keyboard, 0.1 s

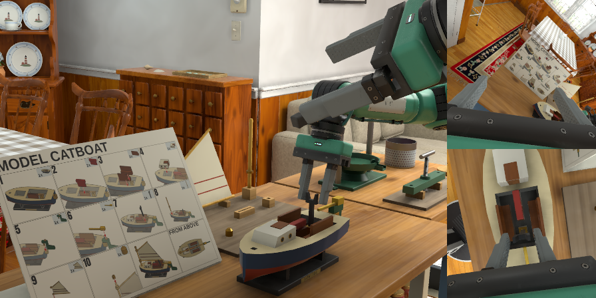R 190 386 1248, -20 95 -24, -76 0 65, 39. L 111 77 668, -75 43 51, 33 -42 84, 110. Camera 527, 0 23 97, 100 -2 0

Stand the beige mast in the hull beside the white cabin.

R> d2 r9 w2
